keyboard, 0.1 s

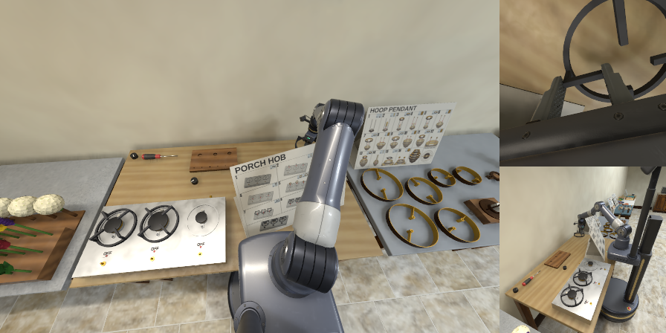R 317 683 636, -5 100 -2, 60 4 80, 50. Base. Camera 778, 0 81 59, 100 0 0

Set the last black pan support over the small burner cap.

> a17 r19 s10 q4 j1 x10
